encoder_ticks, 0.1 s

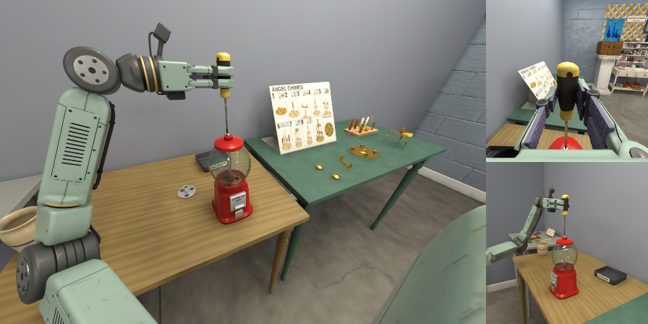R joints -29 85 32 100 61 64 11, 637 -257 477, -3 -100 -7, -100 3 2, 31. Torso joints 618. Base. Camera 230 -49 522, 70 -46 -55, -55 -83 0
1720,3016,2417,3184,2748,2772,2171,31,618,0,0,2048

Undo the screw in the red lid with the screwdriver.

1780,3012,2394,3088,2662,2860,2272,19,618,0,0,2048
